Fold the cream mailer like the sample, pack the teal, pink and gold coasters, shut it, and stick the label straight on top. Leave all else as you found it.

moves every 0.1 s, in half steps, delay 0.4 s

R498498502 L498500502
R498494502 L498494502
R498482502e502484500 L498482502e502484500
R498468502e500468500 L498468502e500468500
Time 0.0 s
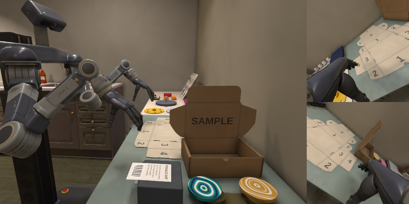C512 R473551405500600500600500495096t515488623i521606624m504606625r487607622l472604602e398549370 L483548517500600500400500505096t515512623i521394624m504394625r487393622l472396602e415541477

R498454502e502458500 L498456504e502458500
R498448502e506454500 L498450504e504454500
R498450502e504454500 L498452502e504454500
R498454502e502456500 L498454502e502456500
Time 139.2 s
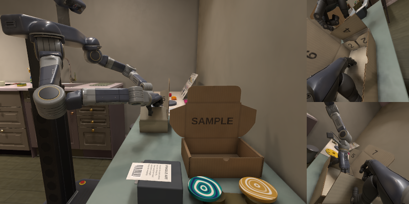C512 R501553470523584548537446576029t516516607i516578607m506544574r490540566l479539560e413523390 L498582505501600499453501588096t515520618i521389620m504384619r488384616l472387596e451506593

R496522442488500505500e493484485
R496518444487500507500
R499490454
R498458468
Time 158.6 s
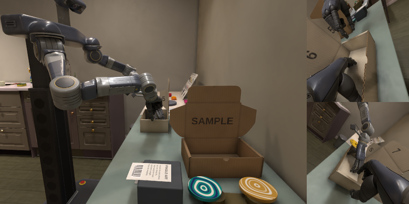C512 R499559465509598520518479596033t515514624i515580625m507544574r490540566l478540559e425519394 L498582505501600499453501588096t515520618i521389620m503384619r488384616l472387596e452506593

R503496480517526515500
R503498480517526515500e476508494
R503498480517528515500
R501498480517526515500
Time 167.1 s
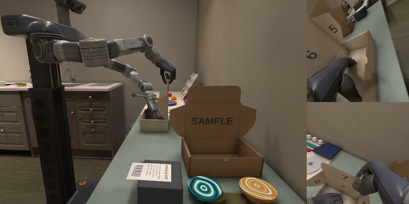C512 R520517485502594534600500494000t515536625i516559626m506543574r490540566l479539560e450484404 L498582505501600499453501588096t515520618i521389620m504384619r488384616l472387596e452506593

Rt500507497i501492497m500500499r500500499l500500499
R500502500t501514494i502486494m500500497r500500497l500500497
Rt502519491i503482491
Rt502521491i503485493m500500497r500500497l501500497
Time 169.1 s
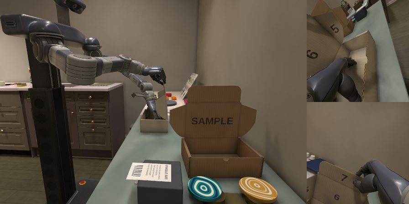C512 R512519485555578531583444494000t518542623i521555626m506545563r490542556l478542551e439501396 L498582505501600499453501588096t515520618i521389620m503384619r488384616l472387596e452506593

R500530504496500478500t498512495i498479490r500501500
R502532504496500476500
R502532504498500478500t498510496
R504528502497500488500
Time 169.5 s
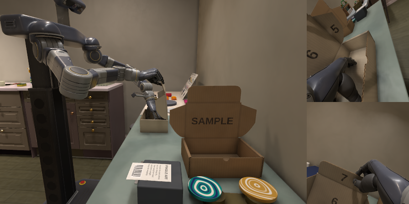C512 R511520485570565530570428495000t519544623i522556626m506545563r490542556l478542551e434511396 L498582505501600499453501588096t514519618i521389620m503384619r488384616l472387596e452506593

R506522500e498502502
Rt501508497i502477491
hold
R506516500
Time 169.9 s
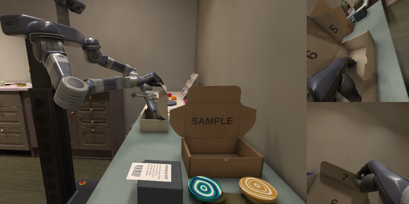C512 R510522486579554530557418495000t517546622i518557626m506545563r490543556l478542551e429518397 L498582505501600499453501588096t514519618i521389620m503384619r488384616l472387596e452506593

R510522499499500492500
R512530499497500482500
R512536499496502476500
R516534499496502476500
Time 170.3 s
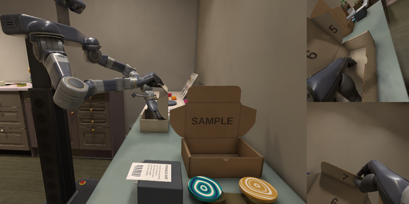C512 R510522486579553529557418496000t516544623i517556626m506545563r490543556l478542551e429518397 L498582505501600499453501588096t514519618i521389620m503384619r488384616l472387596e452506593

R530536498498500478500t502511496
R544538497497500484500
R550538496498500494500t502513495e527496520
R550534496e529492518
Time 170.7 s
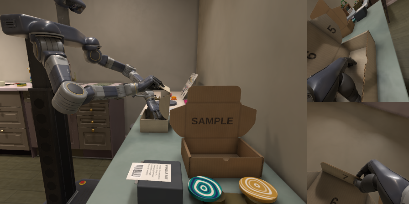C512 R512526486587541529543410497000t516543623i517555626m506545563r490543556l478542551e427523399 L498582505501600499453501588096t515519618i521389620m503384619r488384616l472387596e452506593

R544530497
R536528497
R522522498
R506510498500500504500
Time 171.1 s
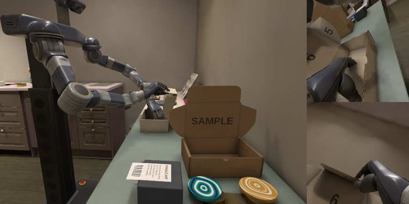C512 R520531485590531529534406497000t516541624i517554626m506545563r490543556l478542551e429524403 L498582505501600499453501588096t515519618i521389620m503384619r488384616l472387596e452506593

R476486502499500510500
R452466502499502516500
R446458502500502524500e474496470
R456460503502502530500t503516494e488486473
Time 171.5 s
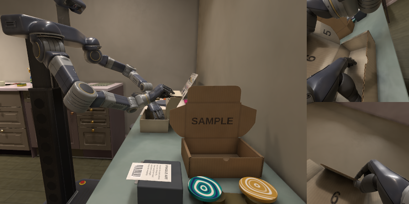C512 R526535485590532529534406497000t515541624i517554626m506545563r490543556l478542551e433523406 L498582505501600499453501588096t515519618i521389620m504384619r488384616l472387596e452506593

R472468500502500532500e501476480
R486478501502500530500t502512496i502486494
R494486502500500522500t500504498i500495498
R496492502t500499500i500501500
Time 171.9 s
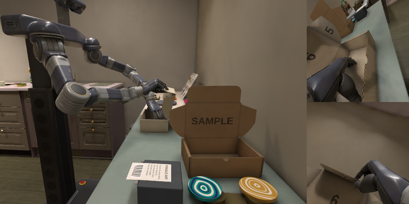C512 R516527485586543529546411496000t516540624i517553625m506545563r490543556l478542551e428523401 L498582505501600499453501588096t515519618i521389620m504384619r488384616l472387596e452506593

R498496500500498504500t500498500i500502500
R498498500t500497500i500503500
R492492495500500500500t500496500i499504500
R482486493t500488500i498512500m500500502r500499502l500498504
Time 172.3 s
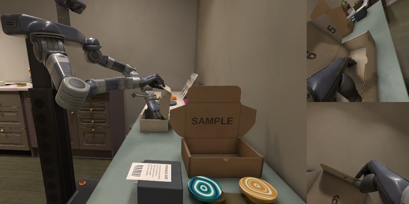C512 R513523486576558529562421496000t516539624i517554626m506545563r490543556l478542551e430518398 L498582505501600499453501588096t515519618i521389620m504384619r488384616l472387596e452506593

R471478488t499486500i498515500m500499507r500498506l500499503
R467476488m500499505r500500505l501498506
R479484490m500498505r500499503l501499504
R492494497t500497500m500499504r500500502l500500503
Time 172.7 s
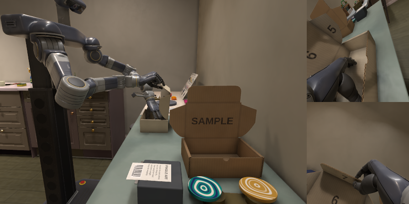C512 R511522485575559530562422496000t516536624i517558626m506545563r490543556l478542551e430518397 L498582505501600499453501588096t515519618i521389620m504384619r488384616l472387596e452506593

Rm500500505r500500502l500500502
Rr500500502
Rr500500502
Rr500500502l501500501
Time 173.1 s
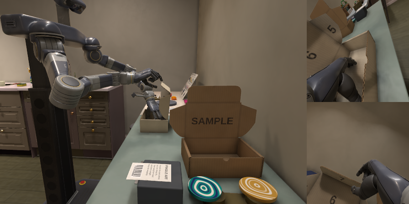C512 R506518483575559530562422496019t515523624i515571626m507543569r490541562l479539557e427517394 L498582505501600499453501588096t515519618i521389620m504384619r488384616l472387596e452506593

R493500489m500500501r500500502e493494489 L496512504t500493503i500499500m500502501
R480500472e474492474 L496502504t500499501i500496498m500499500r500497498l500498498
R471500460r500499501e456492465 L496486502t500505498i500492496m500496498r500495496l500496496
R465498455e449492464 L496470500t500509496i500491495m500495497r500495496l500495496
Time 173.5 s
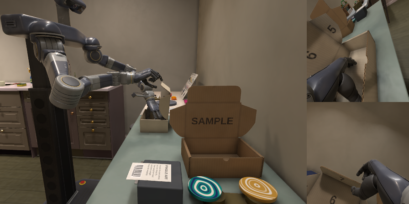C512 R506518483575559530562422496021t515522624i515572626m507543573r490541565l478539559e427517394 L498582505501600499453501588096t515519618i521389620m504384619r488384616l472387596e452506593

R470498466e458492473 L494446502t500498502i500508505m500508505r500510506l500509507
L491422507t500489506i500512508m500512508l500509508
R496500500 L491414513i500514507m500513507r500512507l500510508
L489424519500504500500t500491504m500506503r500505503e492456525
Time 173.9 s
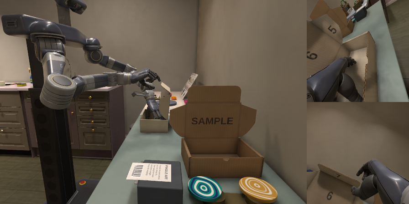C512 R502518477575559530562422496021t515522624i515572626m507543574r490540566l479539559e422516389 L498580505500600500453500588096t515521618i521384618m504381618r488380614l472384593e452505594

L486444531500512500500t500497501i500502501m500501500r500505501l500505503
L481466543502524502500t500489503i500503501m500503501
L480482557502526502500t500499500i500498499
L481492571500518500500t500494502i500503501e451504540
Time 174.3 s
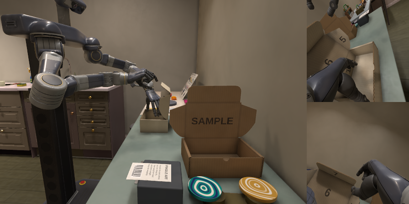C512 R499518474575559530562422496021t515522624i515572626m507543574r490540566l479539559e416515386 L497565507501600499453501588096t515513623i521396625m504392625r488392621l472393600e451498598

L480492581t500504499i500497499m500502500l500501501e443498544
L482484585
L486468581496494498500l501500500
L491450574490484493500
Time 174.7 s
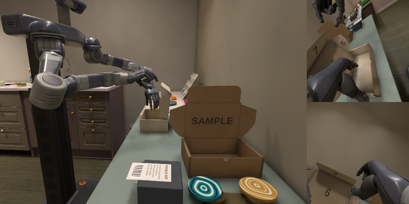C512 R499518474575559530562422496021t515522624i515572626m507543574r490540566l479539559e416514386 L493558520500600500468500595094t515507624i521401626m504396626r488396621l472397603e442494608

L495434564485476489500e413490538
L498422556483474487500l500499500
L498416552483472485500
L498414550483472485500e421492516
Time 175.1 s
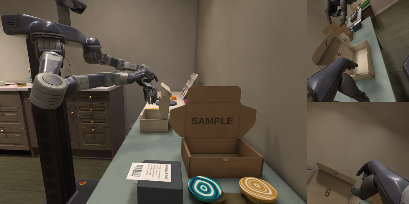C512 R499518474575559530562422496021t515522624i515572626m507543574r490540566l479539559e416514386 L490551537503600496464505593096t515510624i521399626m504397625r488396621l472398604e425493617

L499432538487478489500
L499468516492490495500
hold
R498500498 L500500498
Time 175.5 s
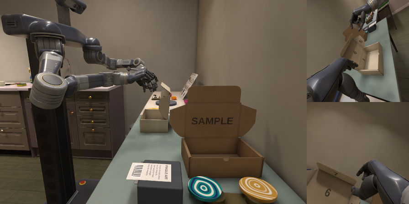C512 R499518474575559530562422496021t515522624i515572626m507543574r490540566l479539559e416514386 L490535548515598486449519584096t515510624i521399626m504397625r488396621l473397603e411492622

hold
R496500498
R498504494498502502500
R503512486494504506500e498500500
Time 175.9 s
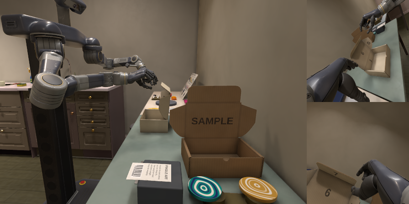C512 R499518474575559530562422496021t515522624i515572626m507543574r490540566l479539559e416515386 L491529551519597483444525579096t515510624i521399626m504397625r488396621l472397603e403491623

R508520479489506509500e494502498
R508528469487508511500e490502497
R509536461483508515500e486502495
R507544454478508520500e484502493
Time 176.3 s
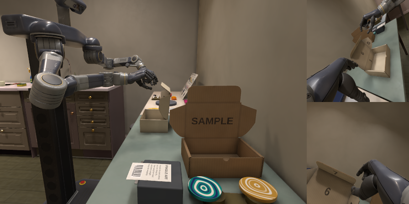C512 R500520472575561527564423497021t515522624i515572626m507543574r490540566l479539559e416514385 L490529551519597483444525579096t515510624i521399626m504397625r488396621l472397603e403491623

R506550446476508524500e482502493
R502556442474506528500e480502493
R496560440474504530500e479502492
R488558441476500532500e476502494
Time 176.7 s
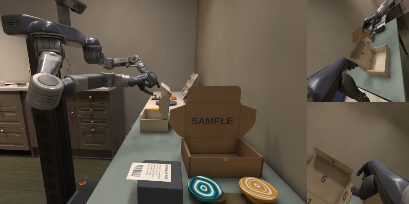C512 R502527465570570517571429501021t515522624i515572626m507543574r490540566l479539559e414515385 L491529551519597483444525579096t515510624i521399626m504397625r488396621l472397603e403491623

R482558441475496536500e474502494
R478556444477492536500e474502494
R472552450483486535500e472502494
R467546455488482533500e470502494
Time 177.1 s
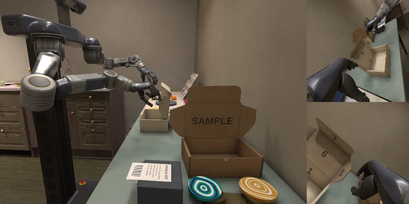C512 R501541450551586498586450512021t515522624i515572626m507543574r490540566l479539559e408516383 L491529551519597483444525579096t515510624i521399626m504397625r488396621l472397603e403491623

R465538461490478531500e472502496
R464530469494474528500e472502496
R466520477500472522500e472502498
R469512482505472518500e472502498
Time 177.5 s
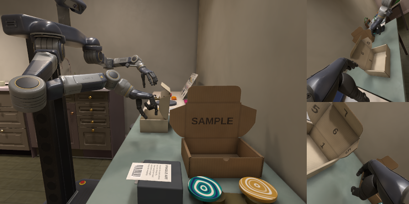C512 R495553439527596489594476525021t515522624i515572626m507543574r490540566l479539559e401516381 L491529551519597483444525579096t515510624i521399626m504397625r488396621l472397603e403491623

R473504486507470513500e474502498
R477496488510470507500e474504498
R480490493510474501500e476504500
R484484495512476497500e476502500
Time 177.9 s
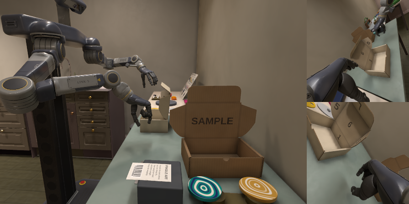C512 R488558434514599491590491542021t515522624i515572626m507543574r490540566l479539559e396517381 L491529551519597483444525579096t515510624i521399626m504397625r488396621l472397603e403491623

R488480495513478493500
R492480493511480491500
R494480494511484491500
R496480496509486491500e488502501
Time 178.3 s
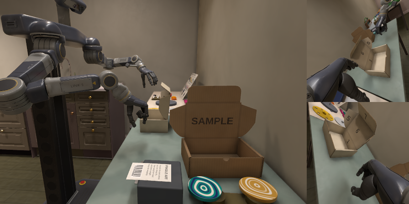C512 R484557432511599500580491559021t515522624i515572626m507543574r490540566l479539559e390518381 L491529551519597483444525579096t515510624i521399626m504397625r488396621l472397603e403491623

R496482496507490490500e490500499
R498488498505494492500e492500499
R498492498504496496500e496500500
R498496498502498498500
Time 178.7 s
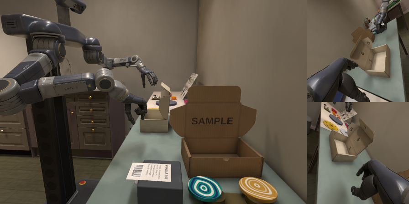C512 R483553431517598510571481568021t515522624i515572626m507543574r490540566l479539559e386518381 L491529551519597483444525579096t515510624i521399626m504397625r488396621l472397603e403491623

hold
hold
hold
hold
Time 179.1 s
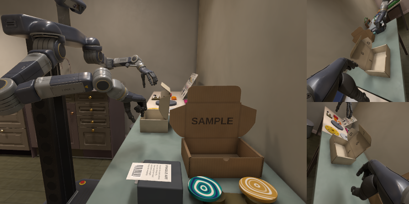C512 R483550431521597515566475571021t515522624i515572626m507543574r490540566l479539559e384518381 L491529551519597483444525579096t515510624i521399626m504397625r488396621l472397603e403491623

hold
R496498502
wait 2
R498498500
Rt500499500i500502500m500500501
Rt500491502i501511502m499501513
Rt500479501i503522501m498517536
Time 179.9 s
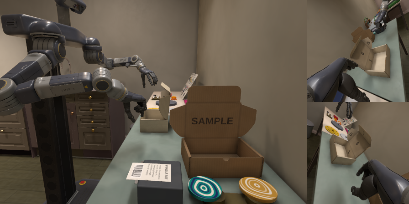C512 R483550431521597515566475571021t515522624i515572626m507543574r490540566l479539559e383518381 L491529551519597483444525579096t515510624i521399626m504397625r488396621l472397603e403491623

Rt500471499i507528499m498542547
Rt500475497m500559536
Ri505513497
Rm502526502
Rm501509499
hold
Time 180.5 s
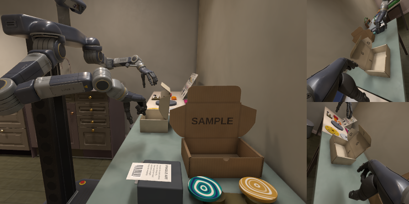C512 R483550431521597515566475571070t515498625i520598626m504569619r490540566l479539559e384518381 L491529551519597483444525579096t515510624i521399626m504397625r488396621l472397603e403491623

hold
hold
hold
hold
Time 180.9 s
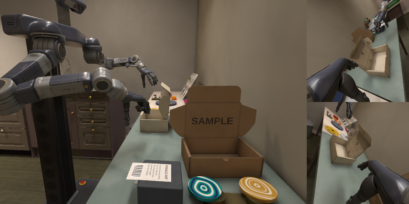C512 R483550431521597515566475571096t515488623i523604625m506606625r490540566l479539559e384518381 L491529551519597483444525579096t515510624i521399626m504397625r488396621l472397603e403491623

Li501497499m501499500r499505501l500501501
Lt500501500i502496499m501498500r499529498l500513505
Lt500502500m502498500r501554479l504544502
Lt500502499i502496499m502498500r502555454l507561478
Lr502534452l505548453
Ll502518457
Lm500499500l500501478
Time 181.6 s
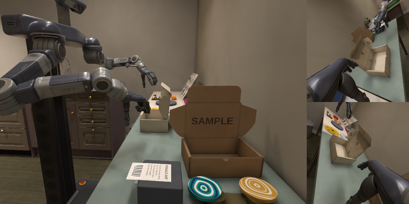C512 R483550431521597515566475571096t515488623i523604625m506606625r490540566l479539559e384518381 L491529551519597483444525579096t515511624i522397625m505396625r487415621l473406607e403491623

Ll500499493
Lr500500498l501500496
Lr500500498l501500498
Lr500500498l500500499
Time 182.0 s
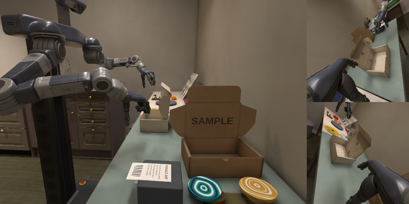C512 R483550431521597515566475571096t515488623i523604625m506606625r490540566l479539559e384518381 L491529551519597483444525579096t515512623i523395625m506394625r490460571l478462565e403491623

R498498500 L498498500r500500498
R498488500e500488500 L498488500e502488500
R498472500e500472500 L498472500r500499499e502472500
R498458500e502460500 L498458500r500499499e502460500
R498450500e502454498 L498450500e504454500
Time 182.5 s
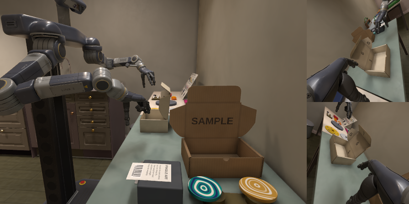C512 R483550431521597515566475571096t515488623i523604625m506606625r490540566l479539559e384518381 L491529551519597483444525579096t515512623i523395625m506394626r490461568l479461560e403491623

R498446500e502452496 L498446500e504452500
R498452500e502456498 L498452500e502456500
R498456500e502460500 L498456500e502460500
R498460500e500460500 L498460500e502462500
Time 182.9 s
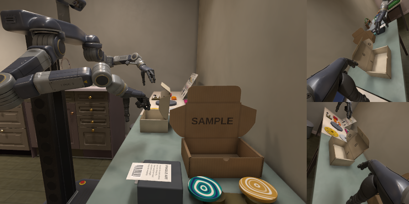C512 R483545431521597515566475571096t515488623i523604625m506606625r490540566l479539559e384513381 L491523551519597483444525579096t515512623i523395625m506394626r490460567l478461560e403486623

R498468502e500464502 L498470500e500464500
Re500478504 L496486502e500478498
hold
L498500500
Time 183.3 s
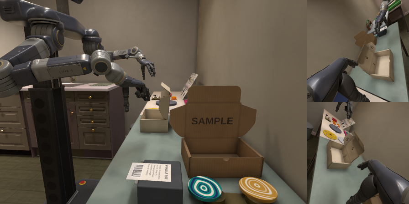C512 R483533431521597514566475571096t515488623i523604625m506606625r490540566l479539559e384501380 L491512551519597483444525579096t515512623i523395625m506394626r490460566l478461560e403474623

hold
hold
hold
hold
